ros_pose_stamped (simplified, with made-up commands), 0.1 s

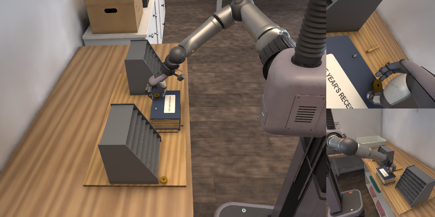R 499 -287 858, 0 0 -100, 96 28 0, 34, tips 13 16 104, 20 63 105, 6 63 105, -9 34 55. Base. Camera 291 634 1561, 15 -76 -64, -99 -15 -6
pose: {position: {x: 0.4986, y: -0.2869, z: 0.8580}, orientation: {x: -0.602, y: -0.798, z: -0.001, w: 0.002}}
gripper: {position: 0.0339}
thumb: {thumb_x: 0.0125, thumb_y: 0.0162, thumb_z: 0.1041}
index: {index_x: 0.0201, index_y: 0.0628, index_z: 0.1051}
middle: {middle_x: 0.0056, middle_y: 0.0627, middle_z: 0.1054}
ring: {ring_x: -0.0087, ring_y: 0.0342, ring_z: 0.0550}
base: {forward: 0.0000, left: 0.0000, turn_left: 0.000}

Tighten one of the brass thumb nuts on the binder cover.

gripper: {position: 0.0248}
thumb: {thumb_x: 0.0125, thumb_y: 0.0213, thumb_z: 0.1041}
index: {index_x: 0.0202, index_y: 0.0588, index_z: 0.1051}
middle: {middle_x: 0.0055, middle_y: 0.0577, middle_z: 0.1054}
ring: {ring_x: -0.0087, ring_y: 0.0342, ring_z: 0.0551}
base: {forward: -0.0002, left: 0.0001, turn_left: 0.000}
